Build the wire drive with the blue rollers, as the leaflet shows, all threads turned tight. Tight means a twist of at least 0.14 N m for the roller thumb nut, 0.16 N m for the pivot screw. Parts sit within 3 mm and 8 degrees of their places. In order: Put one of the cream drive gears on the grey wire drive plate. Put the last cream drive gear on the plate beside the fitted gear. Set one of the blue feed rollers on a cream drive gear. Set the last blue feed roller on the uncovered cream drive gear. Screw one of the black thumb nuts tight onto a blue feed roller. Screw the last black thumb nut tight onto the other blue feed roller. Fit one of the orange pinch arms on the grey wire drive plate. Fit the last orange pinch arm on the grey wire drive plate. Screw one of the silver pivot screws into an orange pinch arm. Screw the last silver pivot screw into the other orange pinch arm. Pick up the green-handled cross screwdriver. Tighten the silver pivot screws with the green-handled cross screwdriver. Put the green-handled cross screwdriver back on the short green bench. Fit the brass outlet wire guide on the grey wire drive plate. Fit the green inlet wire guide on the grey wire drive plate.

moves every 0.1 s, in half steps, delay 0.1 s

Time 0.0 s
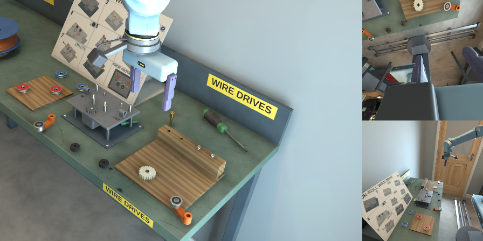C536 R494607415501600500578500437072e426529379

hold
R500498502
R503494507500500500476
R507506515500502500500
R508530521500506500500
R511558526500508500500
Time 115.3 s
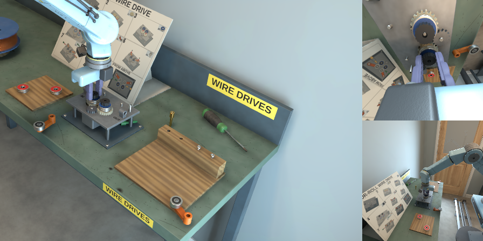C536 R464658484499600500436499423024e416562436

R501504494498554500500
R501504494498554500500
R499504494498552500500
R499502496498540500500
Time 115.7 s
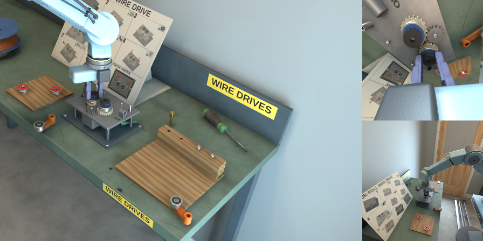C536 R464658484499600500413499451024e413564438

R500500502500484500500
hold
hold
R500500500
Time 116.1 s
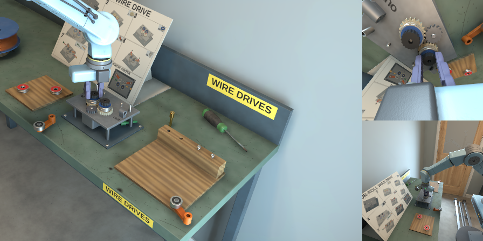C536 R464658483499600500411499454024e413564438

hold
R500500500500502500500
R500500500500506500500
R500500500500512500500
R502500498500516500500
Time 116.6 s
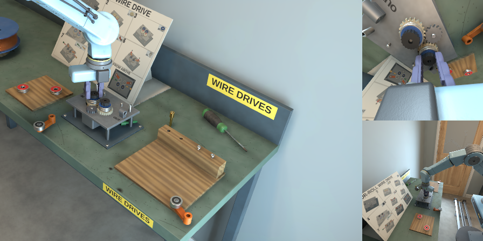C536 R464658483499600500411499455024e413564438

R502500498500514500500
hold
R500500500
hold
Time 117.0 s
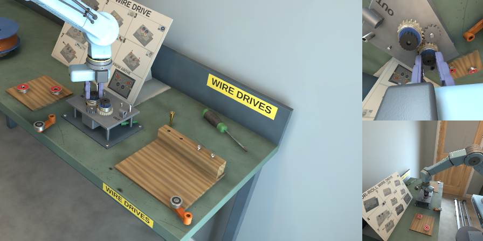C536 R464658483499600500407499462024e412564439

hold
R500500500500502500510
R500500500500502500507
hold
hold
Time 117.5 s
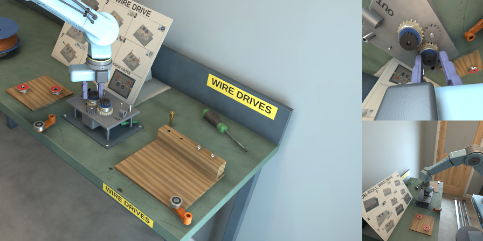C536 R464658483499600500407499463031e412564439

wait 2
R500486500
R498472500
R485466497500494500500
R468472494500488500495
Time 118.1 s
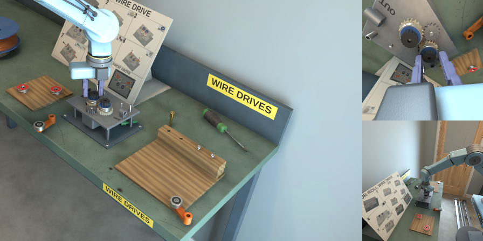C536 R464655483499600500407499463031e411563438

R447490488500484500500
R432512484500482500500
R419532481500478500500
R417544481500474500500
